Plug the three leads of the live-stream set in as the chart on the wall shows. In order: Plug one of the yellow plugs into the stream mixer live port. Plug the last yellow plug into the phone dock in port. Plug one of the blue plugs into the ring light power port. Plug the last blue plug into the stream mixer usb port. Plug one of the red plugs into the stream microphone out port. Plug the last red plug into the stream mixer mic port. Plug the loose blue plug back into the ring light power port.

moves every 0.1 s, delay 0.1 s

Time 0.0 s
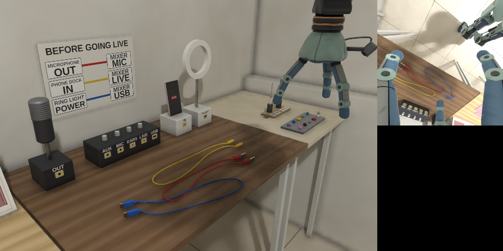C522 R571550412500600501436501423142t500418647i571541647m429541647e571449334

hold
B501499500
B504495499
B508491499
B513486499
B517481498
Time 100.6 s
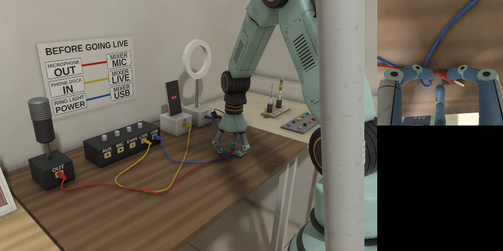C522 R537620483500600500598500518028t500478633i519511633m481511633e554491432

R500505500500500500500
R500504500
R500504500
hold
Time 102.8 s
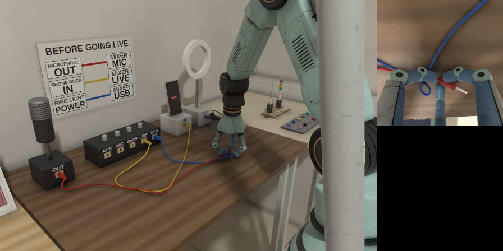C522 R534618482500600500597500524012t500486631i513507631m488507631e554490430

R474481488500479500500t500507496m509495494
R470488487500475500500
R469495487499473500500
R469498488499473501500
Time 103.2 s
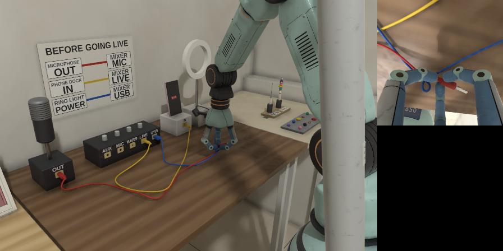C522 R522612476500600500582499557012t500486631i513507631m488507631e552488425

R469499487499473501500
R469499486500472501500
R469499487500472500500
R470499487500472500500
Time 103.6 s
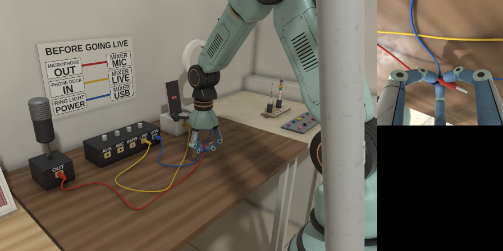C522 R508612471500600500552499586011t500487631i513507631m489507631e548489423

R470499486499473501500
R469499486499472501500
R469499486500473501500
R469499485500473500500
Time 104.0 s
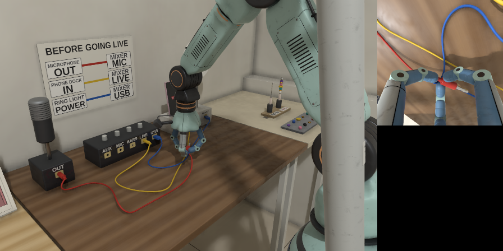C522 R497611466500600500517500598011t500487631i513507631m489507631e544490422

R469499486500472500500
R470499488500473501500
R470500488499474501500
R469500488499473500500
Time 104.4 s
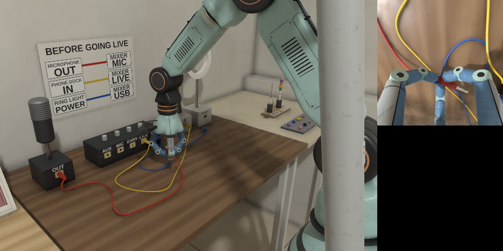C522 R483611459500600500476500597011t500487631i513507631m488507631e538493421

R468500489500472500500
R467501493500472501500
R465503498500473501500
R465505506500477501500
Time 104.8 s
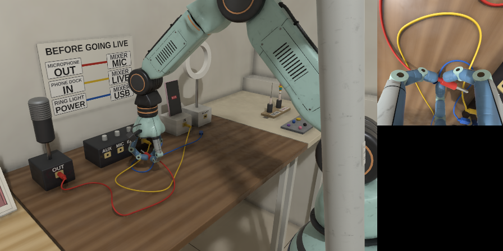C522 R467611455500600500434500575011t500487631i513507631m488507631e528499421

R470506512500483500500
R478506513500488500500
R485505512500493501500
R493503507500497501500
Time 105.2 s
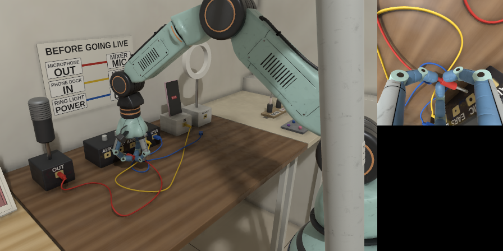C522 R457613460500600500421500561011t500487631i513507631m488507631e522506424

hold
R500500500
hold
R500500500500501500500
R500500502499504499500
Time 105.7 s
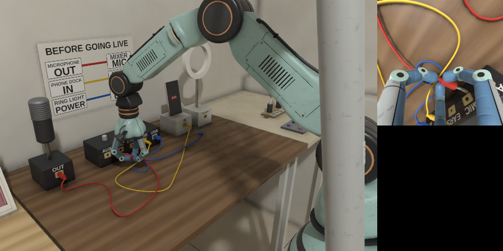C522 R456614461500600500420500560011t500487631i513507631m488507631e521508425

R501500505499507499500
R501500506499508498500
R500500506499508498500
R498500505499505499500
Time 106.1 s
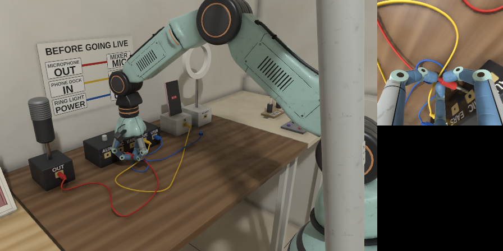C522 R456614463502600498426503568011t500487631i513507631m488507631e520510427

R497500504
R497500504
R496500504
R496500504
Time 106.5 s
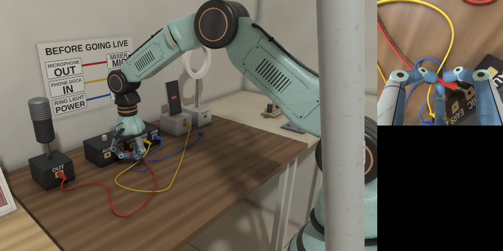C522 R455614465502600497428504570011t500487631i513507631m488507631e519512428

R496500504
R496500504
R496500504
R496500503501500501500
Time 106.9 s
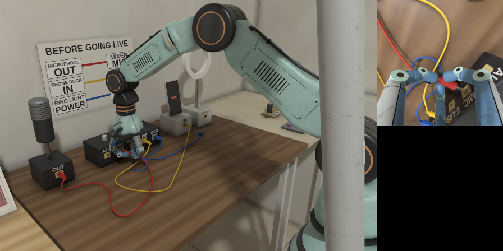C522 R453614467502600498428503570011t500487631i513507631m488507631e518514428

R496500503502500502500
R496500504502500502500
R495500505502500503500
R495499505503500503500
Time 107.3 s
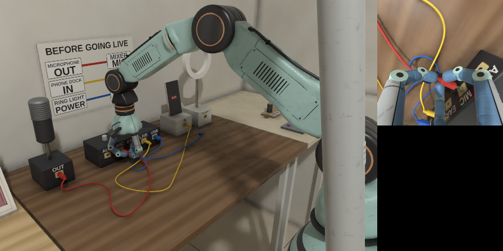C522 R451614468500600500428500570011t500486632i513506631m488506631e518514428

R496499504503500503500
R495499505503500504500
R494499506503500503500
R494499506503500503500
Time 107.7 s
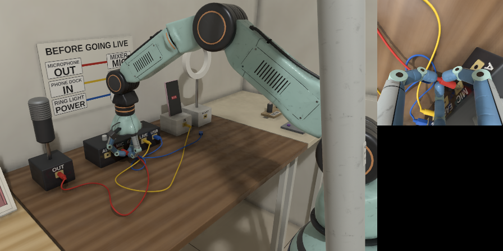C522 R450614469496600503429494570012t500485632i513505631m488505631e519513428

R493499506
R494498506502500502500
R494499506
R494499506
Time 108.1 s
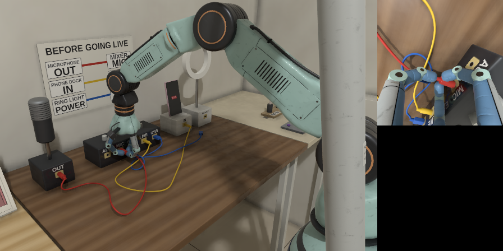C522 R449614470493600506429491569011t500485632i513504631m488505632e519513428

hold
hold
R499500501
hold
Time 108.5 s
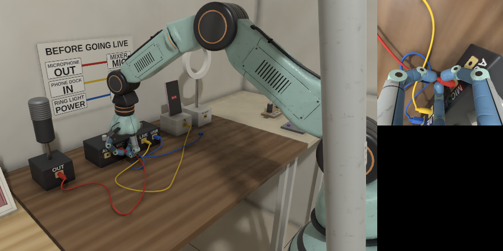C522 R448614471492599507428490569011t500485632i513503631m488505632e519512428

hold
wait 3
R499499501
R500499500i490497494m510496493
R500499500t500504498i493499496m506498496
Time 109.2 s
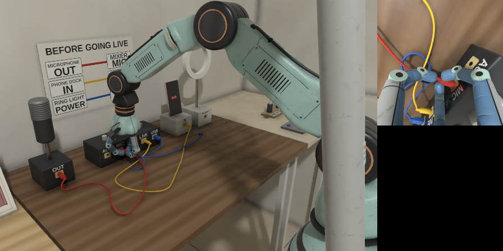C522 R448614470493600507429490569011t500486631i513504631m488506632e519512428

R500499500t500497500i500503499m499502499
R500499500t500493501i505506500m494504500
Rt500493502i506507501m493505501
Rt500494501i506507502m494504501
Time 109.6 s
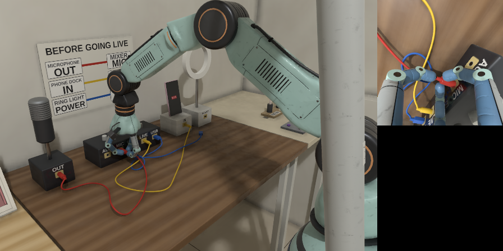C522 R449614470493599507429490569021t500480632i516507631m484509632e519511427

Rt500498501i505506502m497502501
Ri504506502
Rt500501500i503506502
R499499500
R500497500499501499500i502506501
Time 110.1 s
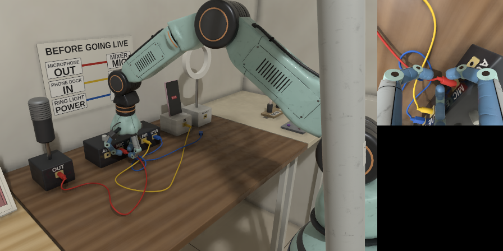C522 R449613470492599507428490569027t500479633i520510633m481511633e520511427

R501492499499501498500i501506501
R503487499499500498500
R507482498498500497500i500503500
R511480499497501497500i499498500
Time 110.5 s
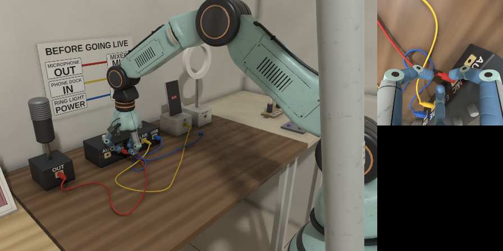C522 R451608469495600505428493569029t500479633i520515634m481511633e521509426

R513481500496501497500i499496499
R514485500496500496500i498496499
R512489501
R508493501498500498500
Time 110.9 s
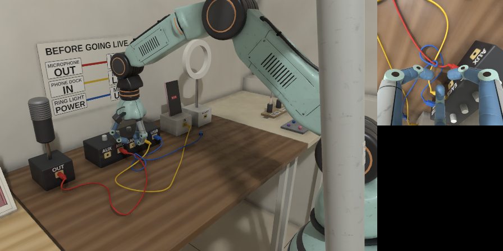C522 R456602469499600501429499570027t500479633i519512633m481511633e524506426

R505496501
hold
hold
hold
R503501501500505500500t500501499i499499499m502499499
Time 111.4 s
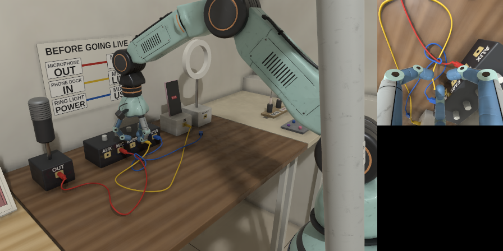C522 R458600470500600499429501570027t500479633i518511633m481511633e525506427

R506501504500512500500t500503498i495497497m505497497
R510501506501518500500t500501499i499499499m502499499
R513502507501523499500t500503499i495497498m505497498
R515502508500526499500t500499501i500500501m500500501
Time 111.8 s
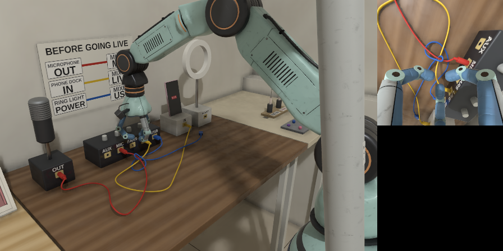C522 R460601471500600500441500581021t500481631i516509631m484509631e526505427

R515502510500528500500t500503499i496498499m504498498
R516502510500529500500t500500501i500500501m500500501
R517502510500529500500t500504498i496498498m504498498
R517503510501528500500t500500501i500500501m500500501
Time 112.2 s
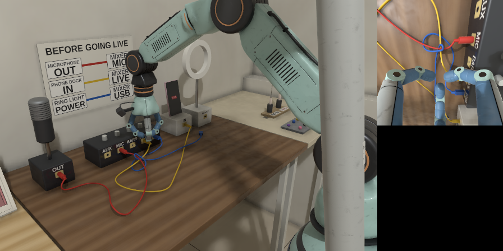C522 R468602476500600499485501599017t500482632i514508631m486508631e530502429

R516504510501528499500t500504499i496497498m504498498
R516507510500529499500t500499501i502501502m498501502
R515509510500529500500t500499501
R516511510501529500500
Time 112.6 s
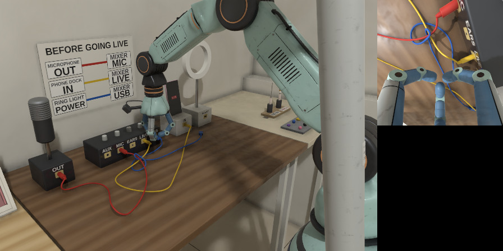C522 R475604480501600499529501596013t500484631i512507631m488507631e532502431

R515513509501528499500i502501501m498501501
R513515509500524499500
R511515508500520500500
R508512506500515500500
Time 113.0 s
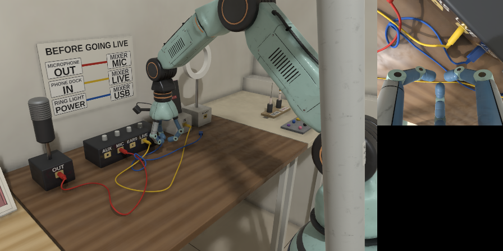C522 R481610484501600499563500578017t500483632i514508632m485508632e533503434

R505509503501510500500
R503506501
R501502500500501500500
hold
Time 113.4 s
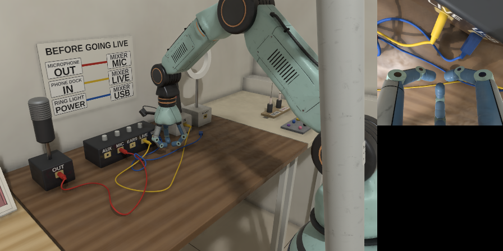C522 R483614486501600500572500569018t500483632i515508632m485508632e533504435

hold
R500505500t500501500m501500500
R501510500t500503499i497498498m503498498
R501514501t500501500i499500500m501500500
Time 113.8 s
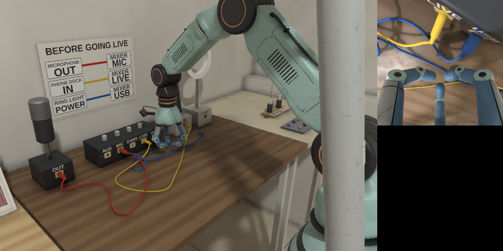C522 R483615486501600499573500569017t500484632i515508632m486508632e533505435

R501515501501500501500
R501513500
R501508500
R501506500
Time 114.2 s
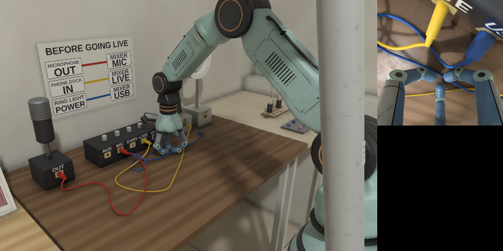C522 R483621486500600500573500569015t500484632i513508632m487508632e532507437

R500505500
R500503500
hold
Rt500499502
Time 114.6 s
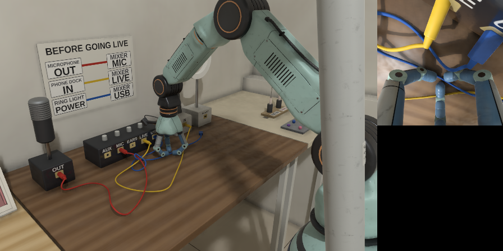C522 R483622486500600500573500569015t500485631i513508632m487508632e531507437

Rt500503502i496498501m504497501
Rt500503501
Rt500499501i496497500m504497500
Ri495497500m505497500
Ri495497500m505497500
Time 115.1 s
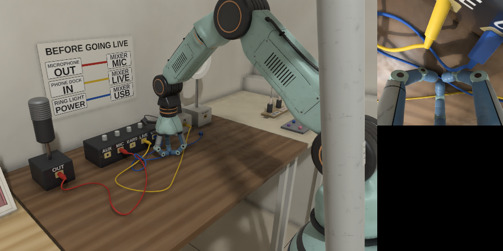C522 R483622486500600500573500569007t500486632i509505633m491505633e531507437

Ri495497500m505497500
Ri495497499m505497499
Ri494496499m506497499
Rt500501500i497498497m504498497
Rt500504498i493496494m508496494
Rt500507497i489494491m511495491
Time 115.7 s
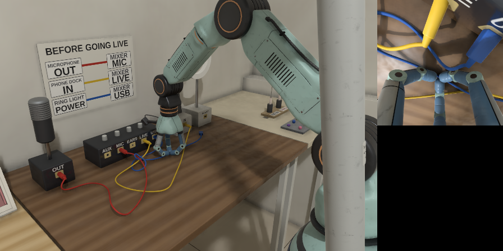C522 R484622486500600500573500569004t500485632i507504634m493503634e531507437

Rt500508496i488494490m512494490
hold
hold
R500500497i488496492
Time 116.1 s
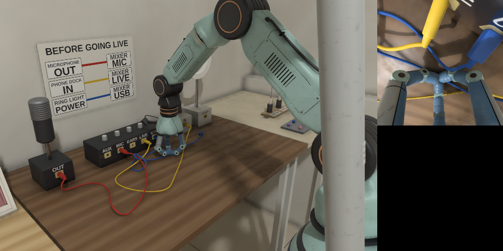C522 R484622486500600500573500569000t500490630i507501633m493501633e531507437

R502498495
R505495492
R507493488
R510495483
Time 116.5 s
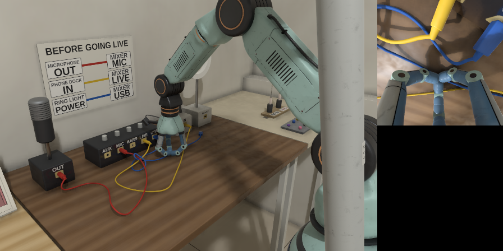C522 R486621483500600500573500569000t500489630i507501633m493500633e533504435

R513497479
R515498477
R515499478
R514499480
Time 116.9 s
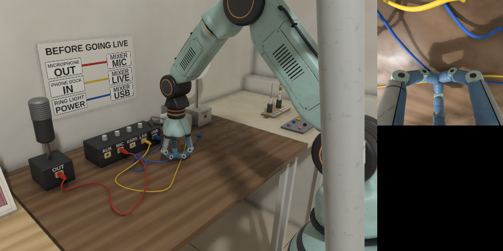C522 R492620473500600501573500569000t500489630i507501633m493500633e537498429

R511499484
R509500488
R506500492
R503500495
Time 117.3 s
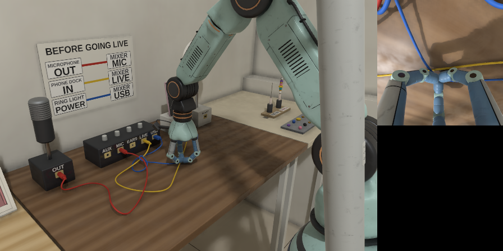C522 R496620468500600500573500569000t500489630i507501633m493500633e539495426

hold
hold
hold
R502499499
R504499498
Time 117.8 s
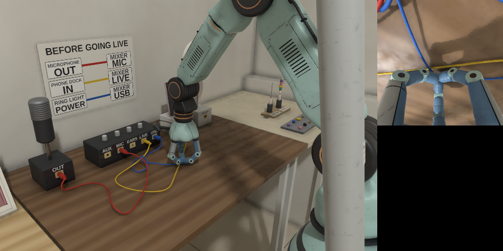C522 R496620467500600500573500569000t500489630i507501633m493500633e540494426

R504500497
R504501497
R505500496
R505500496
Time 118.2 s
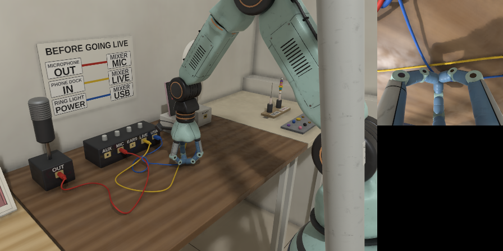C522 R498620466500600500573500569000t500489630i507501633m493500633e540494426

R505500497
R505500497
R505500497
R504500497
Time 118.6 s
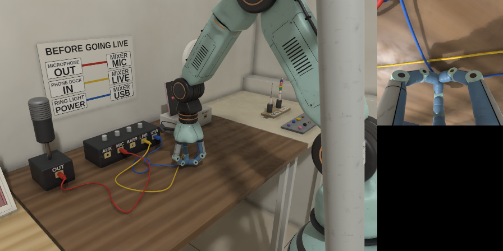C522 R500620464500600500573500569000t500489630i507501633m493500633e542492425

R505500497
R505500497
R505500497
R505500498
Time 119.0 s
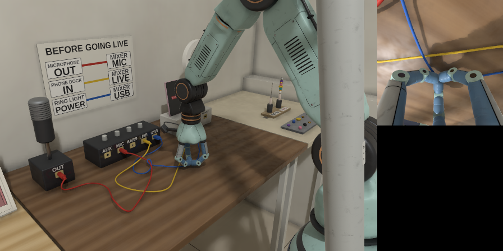C522 R502620463500600500573500569000t500489630i507501633m493500633e543491424

R505500498
R505499497
R505499497
R505500498
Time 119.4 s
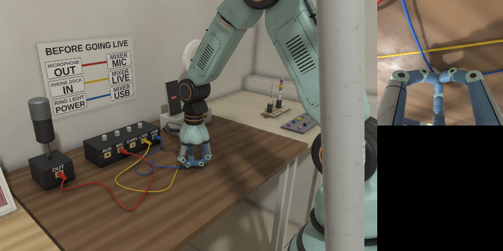C522 R505619462500600500573500569000t500489630i507501633m493500633e544490423

R505501497
R505500497
R505500497
R505500498
